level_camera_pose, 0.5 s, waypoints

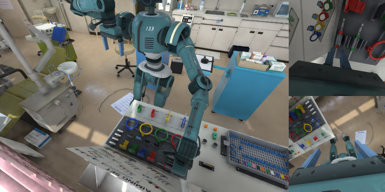R -164 305 680, 0 100 0, -78 0 63, 110. L 147 659 211, -1 100 0, 40 0 91, 19. Base. Camera 1533, 0 69 73, 100 0 0
R459576420500600500422500563110 L537665303499600500540500591019 B500500500

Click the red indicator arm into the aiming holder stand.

L536672303499600500540500592019
